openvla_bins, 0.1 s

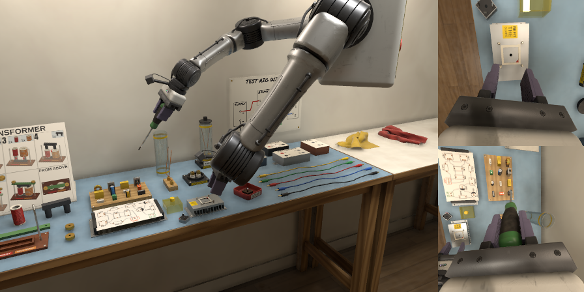R -205 -113 1185, -56 78 29, -47 -58 67, 29. L -13 143 1142, -39 90 20, -20 -30 93, 41. Base. Camera 1398, -2 -95 -32

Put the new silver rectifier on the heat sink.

128 128 128 128 128 128 0 114 131 117 121 96 124 111 128 128 128
